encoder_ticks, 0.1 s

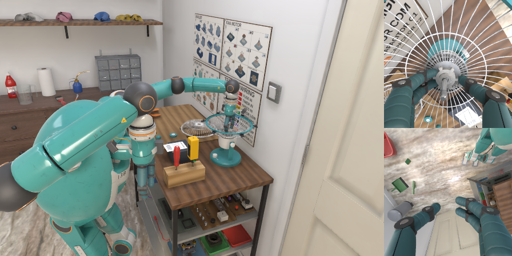R joints 114 96 -63 105 119 -116 -59, 361 -360 387, 0 -1 -100, -20 98 -1, 28, tips 0 -23 146, 12 22 147, -12 22 146. L joints 89 74 -64 70 -87 97 -86, 552 422 189, 0 1 -100, -22 -97 -1, 38, tips 0 28 145, 12 -28 147, -12 -27 147. Torso joints 463. Base. Camera 548 -871 821, -13 89 -44, 99 16 3
3350,3141,1330,3238,3399,731,1376,28,0,-23,146,12,22,147,-12,22,146,3058,2885,1323,2843,1062,3148,1068,38,0,28,145,12,-28,147,-12,-27,147,463,0,0,2048

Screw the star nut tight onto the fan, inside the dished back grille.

3351,3140,1330,3238,3399,730,1376,28,0,-23,146,12,23,147,-12,22,146,3057,2885,1323,2843,1062,3147,1066,19,0,-1,134,12,-3,139,-12,-3,139,463,0,0,2048
